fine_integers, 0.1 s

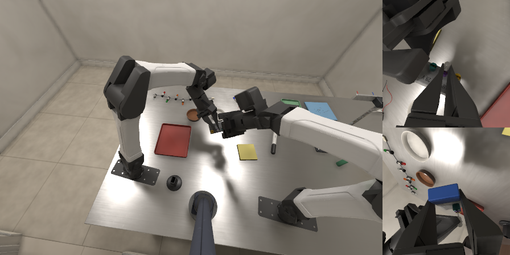R 316 -40 115, 28 54 -80, -75 -40 -53, 42. L 276 8 127, -26 -59 -76, -53 75 -40, 9. Camera -90 18 635, 55 15 -82, 25 -97 0
31555,-4001,11462,-21984,11763,95,4164,27593,774,12676,6301,-25282,7530,859

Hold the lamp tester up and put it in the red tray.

31544,-4005,11450,-21987,11764,97,3663,27723,797,12642,6277,-25295,7607,484
